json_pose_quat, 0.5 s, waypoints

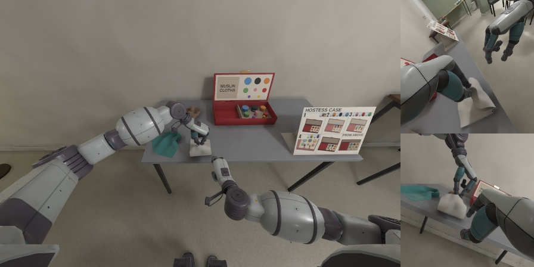R 473 -71 79, 51 17 -85, 86 0 51, 24, tips 21 27 153, 22 89 154, 8 54 93. L 614 1 117, 0 0 -100, -1 100 0, 0, tips 21 -46 154, 26 -67 156, 9 -56 79. Base. Head 0 48. Camera 127 0 732, 67 0 -74, 0 -100 0
{"right": {"position": [0.473, -0.071, 0.079], "rotation": [0.128, 0.664, 0.694, 0.246], "gripper": 0.024, "thumb": [0.021, 0.027, 0.153], "index": [0.022, 0.089, 0.154], "middle": [0.008, 0.054, 0.093]}, "left": {"position": [0.614, 0.001, 0.117], "rotation": [0.000, -0.005, 1.000, 0.001], "gripper": 0.000, "thumb": [0.021, -0.046, 0.154], "index": [0.026, -0.067, 0.156], "middle": [0.009, -0.056, 0.079]}, "base": [0.000, 0.000, 0.000], "head": [0.000, 0.837]}

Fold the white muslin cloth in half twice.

{"right": {"position": [0.472, -0.071, 0.079], "thumb": [0.022, 0.027, 0.153], "middle": [0.009, 0.054, 0.092]}, "left": {"position": [0.592, 0.001, 0.095], "rotation": [-0.003, -0.005, 1.000, -0.003], "thumb": [0.023, -0.060, 0.149], "index": [0.027, -0.053, 0.151]}, "head": [0.002, 0.836]}
